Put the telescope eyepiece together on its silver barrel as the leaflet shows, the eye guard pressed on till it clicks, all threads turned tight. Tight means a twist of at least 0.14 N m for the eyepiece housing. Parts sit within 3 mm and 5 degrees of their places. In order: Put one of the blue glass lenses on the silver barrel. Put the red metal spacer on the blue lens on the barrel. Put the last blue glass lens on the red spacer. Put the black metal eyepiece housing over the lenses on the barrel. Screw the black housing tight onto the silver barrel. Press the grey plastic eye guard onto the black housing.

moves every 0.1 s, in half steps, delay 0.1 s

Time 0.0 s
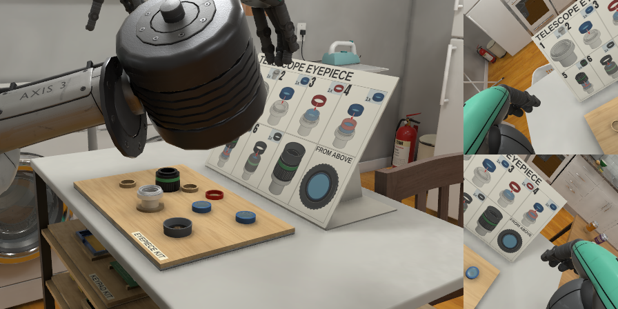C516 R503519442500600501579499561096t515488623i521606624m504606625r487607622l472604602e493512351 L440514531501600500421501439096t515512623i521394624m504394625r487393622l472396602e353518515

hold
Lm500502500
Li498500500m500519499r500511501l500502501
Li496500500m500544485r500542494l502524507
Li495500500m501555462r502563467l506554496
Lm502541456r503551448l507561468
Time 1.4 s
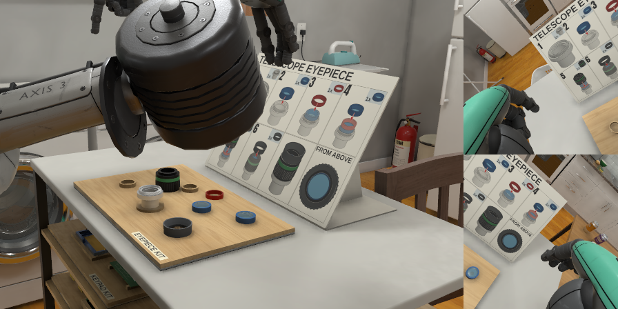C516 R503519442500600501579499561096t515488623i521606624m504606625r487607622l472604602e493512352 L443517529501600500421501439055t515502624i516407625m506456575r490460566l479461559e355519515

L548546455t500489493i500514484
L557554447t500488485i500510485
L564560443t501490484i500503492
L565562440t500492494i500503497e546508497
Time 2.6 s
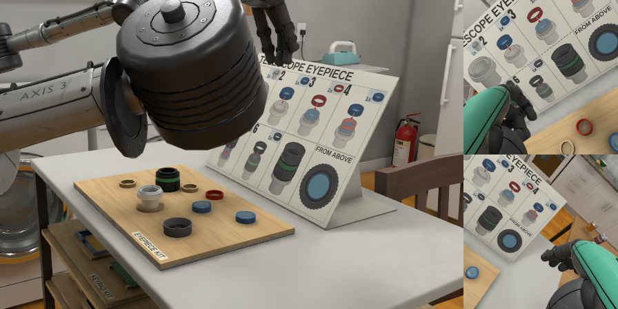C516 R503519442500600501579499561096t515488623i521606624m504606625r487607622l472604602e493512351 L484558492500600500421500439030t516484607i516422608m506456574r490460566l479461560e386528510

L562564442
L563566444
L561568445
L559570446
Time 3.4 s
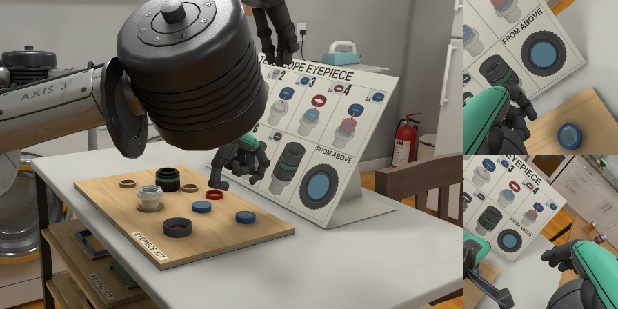C516 R503519442500600501579499561096t515488623i521606624m504606625r487607622l472604602e493512351 L506582473500600500421500439030t516484607i516422608m506456574r490460566l479461560e408538494

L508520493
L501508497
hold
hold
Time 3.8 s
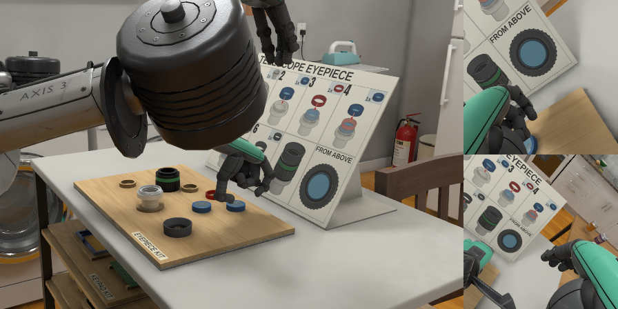C516 R503519442500600501579499561096t515488623i521606624m504606625r487607622l472604602e493512351 L507585472500600500421500439030t516484607i516422608m506456574r490460566l479461560e409539493

hold
L499498503
L496494514500494500500
L491490528500488500500
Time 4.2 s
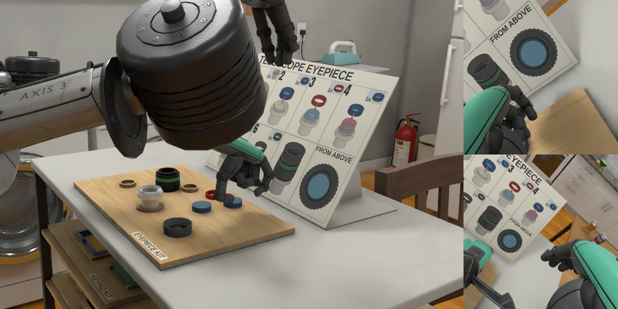C516 R503519442500600501579499561096t515488623i521606624m504606625r487607622l472604602e493512351 L506585473500600500422500437030t516484607i516422608m506456574r490460566l479461560e408539493

L484490548500482500500
L481492559500476500500
L484502548500478500500
L489510529501484502500
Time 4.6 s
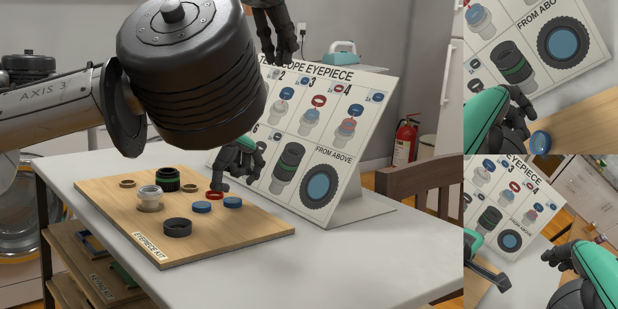C516 R503519442500600501579499561096t515488623i521606624m504606625r487607622l472604602e493512351 L503584483500600500432500426030t516484607i516422608m506456574r490460566l479461560e406539496

L495510512501492502500
L499504503
hold
L500498500500500500500
hold
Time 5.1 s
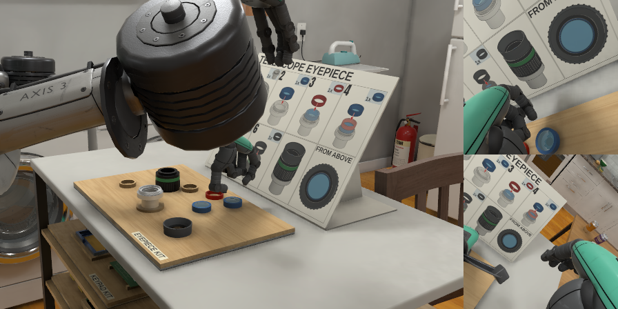C516 R503519442500600501579499561096t515488623i521606624m504606625r487607622l472604602e493512351 L502585485500600500435500424030t516484607i516422608m506456574r490460566l479461560e406540496

L497500504
L498502508
L497502511
L497502511
L497502511
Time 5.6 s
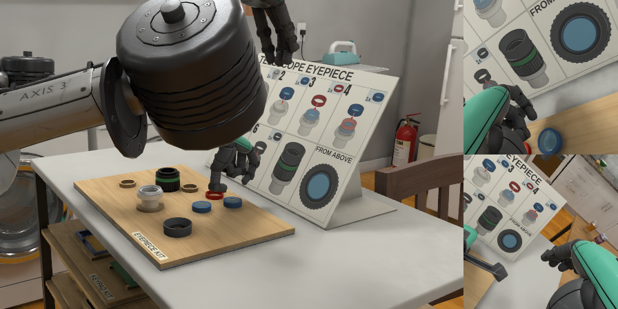C516 R503519442500600501579499561096t515488623i521606624m504606625r487607622l472604602e493512351 L502586487500600500435500424030t516484607i516422608m506456574r490460566l479461560e405540497

L497500511
L498504508
L497508504
L498510501e498498501
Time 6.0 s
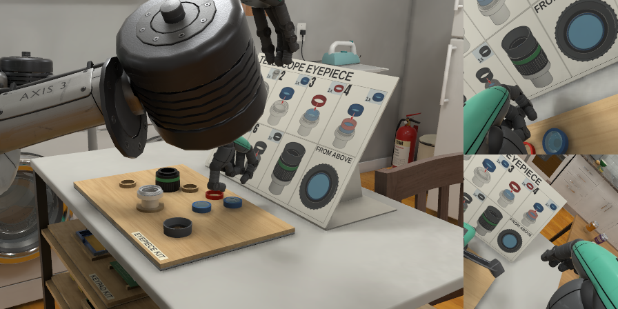C516 R503519442500600501579499561096t515488623i521606624m504606625r487607622l472604602e493512351 L501587489500600500435500424030t516484607i516422608m506456574r490460566l479461560e404541498

L499510498
L499510498
L499512498
L500510500
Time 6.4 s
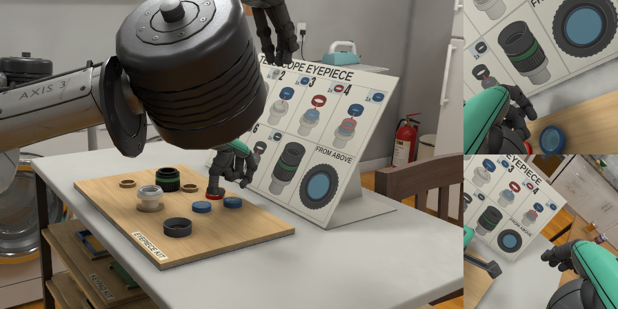C516 R503519442500600501579499561096t515488623i521606624m504606625r487607622l472604602e493512351 L501589489500600500435500424030t516484607i516422608m506456574r490460566l479461560e404541498

L500510500
L500510500
L500512500
L499512498
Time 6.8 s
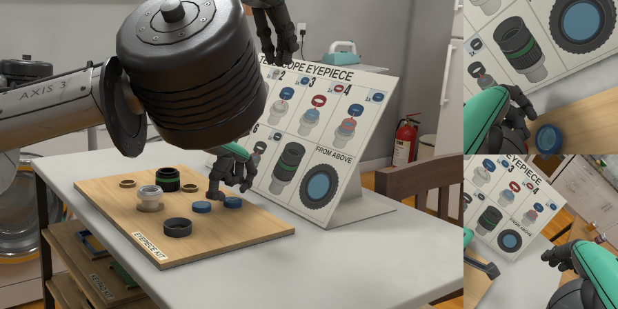C516 R503519442500600501579499561096t515488623i521606624m504606625r487607622l472604602e493512351 L501591489500600500435500424030t516484607i516422608m506456574r490460566l479461560e404542497

L499512498
L500510500
L500510500
L500510500
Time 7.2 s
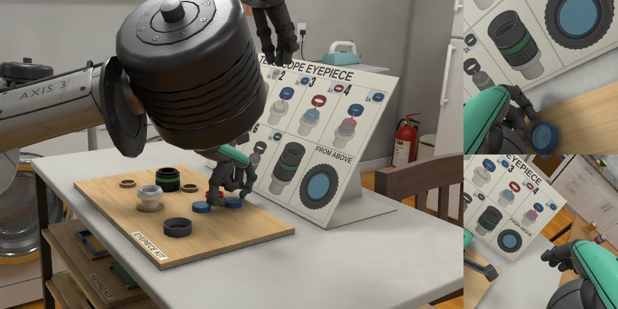C516 R503519442500600501579499561096t515488623i521606624m504606625r487607622l472604602e493512351 L501594489500600500435500424030t516484607i516422608m506456574r490460566l479461560e404543497

L500512500
L498512501
L500498500
L498498501
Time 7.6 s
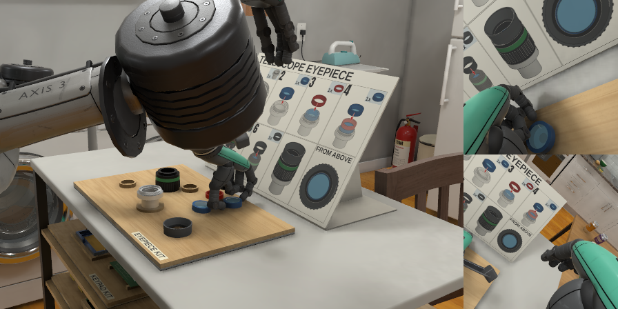C516 R503519442500600501579499561096t515488623i521606624m504606625r487607622l472604602e493512351 L502595489500600500435500424030t516484607i516422608m506456574r490460566l479461560e404544497

hold
hold
hold
hold
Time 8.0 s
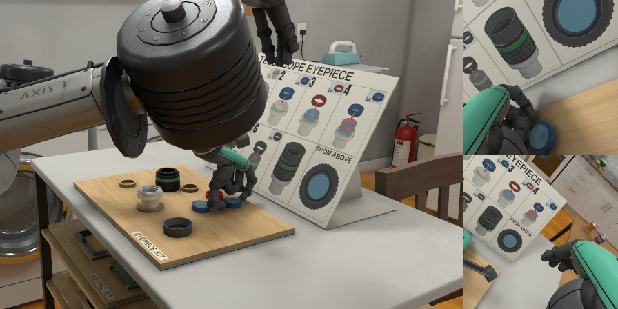C516 R503519442500600501579499561096t515488623i521606624m504606625r487607622l472604602e493512351 L501595489500600500435500424030t516484607i516422608m506456574r490460566l479461560e404544497

L499496498t500498500i500502500
L499492498500502500500t500495500i500504500
Li500504500
Lt501495500i501505500
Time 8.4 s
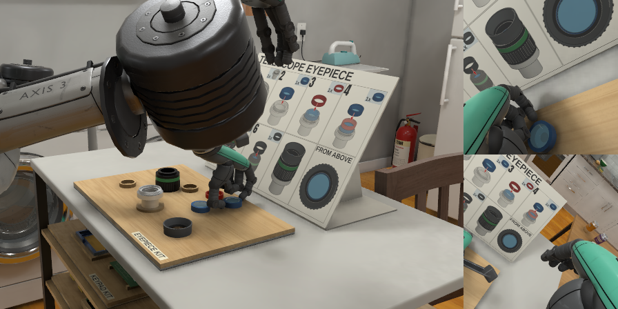C516 R503519442500600501579499561096t515488623i521606624m504606625r487607622l472604602e493512351 L501594489500600500435500424026t516481607i516425608m506456574r490460566l479461560e403544497

Li501505500
Li501505500
Li500505500
Lt500502499i500502499
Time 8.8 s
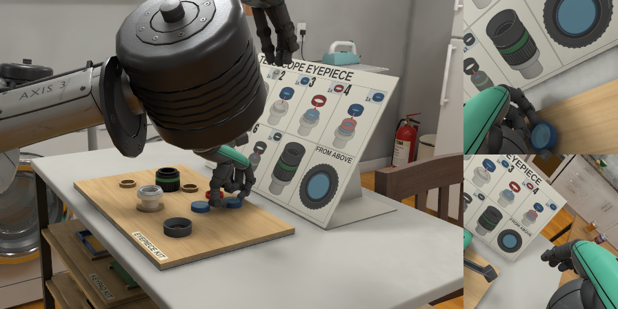C516 R503519442500600501579499561096t515488623i521606624m504606625r487607622l472604602e493512351 L501594489500600500434500424020t517478607i517430608m506456574r490460566l479461560e403544497

L500500500500498500500t500499498i501503498m500500497r500500497l500500498
Lt500497498l501500497
Lt500494499i500504499m500500497r500500497
L498496501m500500497r500500497l501499497
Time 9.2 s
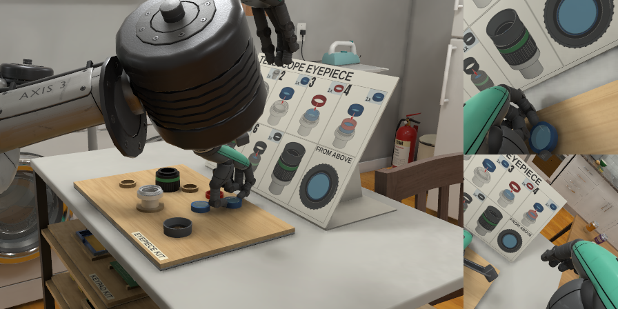C516 R503519442500600501579499561096t515488623i521606624m504606625r487607622l472604602e493512351 L501594489500600500435500424019t517478606i518431607m506456572r490460564l479461558e404544497

L496486500500504500500i500505499m500500497r500500497
L489474497500510500500i501506499m500500497r500500497l500500498
L469466494500516500500m500500497r500500497l500500498
L446464494500520500500
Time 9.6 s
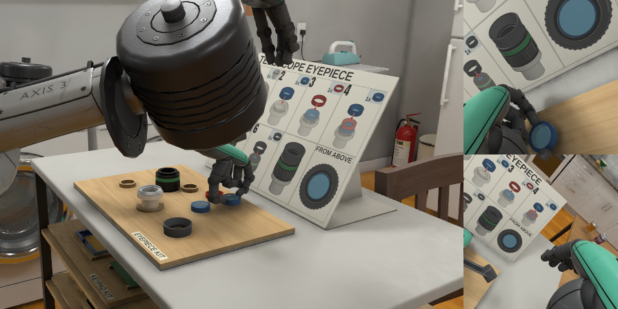C516 R503519442500600501579499561096t515488623i521606624m504606625r487607622l472604602e493512351 L500591488500600500431500427018t517477607i517431608m506456568r490460560l479460555e400542500

L422466491499524498500m500500497r500499497l500499498
L406466489498528501500e415486553
L400468485498530501500m500500497l500499498e407484548
L402474484498530501500e407488539
